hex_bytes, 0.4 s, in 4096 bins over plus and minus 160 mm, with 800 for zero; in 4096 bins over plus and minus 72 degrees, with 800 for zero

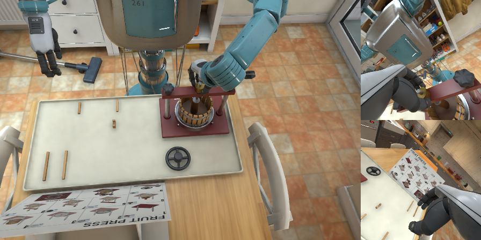R -306 571 481, 0 100 0, 10 0 -100, 44, tips 15 17 124, 21 76 125, 4 77 125. L 104 657 484, 0 100 0, 44 0 -90, 26, tips 15 -25 125, 21 -66 126, 4 -66 125. Base. Camera 860, 6 88 48, 100 -6 0

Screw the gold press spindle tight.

8008008008008008008998008008008008008008008008007F37FD80780180080FEDD81D7147C37F58957D27FF8547E4800800800
